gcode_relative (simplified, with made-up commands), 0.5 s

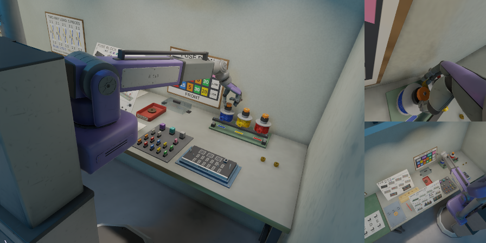R 780 -225 129, 0 0 -100, 61 -79 0, 44, tips 4 14 122, 24 74 123, 6 74 123, -9 31 78, -18 32 70. Base. Camera -395 -541 656, 77 40 -49, 50 -86 10

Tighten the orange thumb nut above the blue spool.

G91 G1 X-9.0 Y2.6 Z0.0 A0.4 B-0.2 C43.8 S37.0
M100 (thumb) -3.0 -0.5 -0.2
M100 (base) 0.4 0.2 0.1
